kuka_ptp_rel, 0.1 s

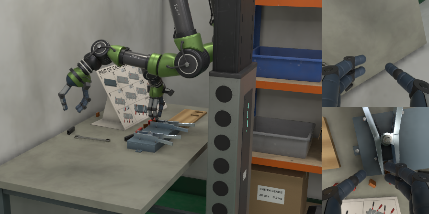R joints -32 -21 98 -32 -100 -56, 273 -167 876, 0 2 -100, 4 100 2, 31, tips 0 -25 146, 12 24 146, -12 23 147. L joints 2 -23 121 -38 -60 -119, 411 295 1021, 25 6 -97, 60 78 20, 34, tips 0 26 146, 12 -25 147, -12 -25 147. Torso joints 832. Base. Camera -620 1828 1549, 39 -88 -28, -92 -40 0

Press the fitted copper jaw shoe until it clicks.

R: PTP_REL {A1 -0.02, A2 -0.07, A3 0.03, A4 -0.37, A5 0.70, A6 -0.96}
R: GRIP(31.7)
L: GRIP(34.2)
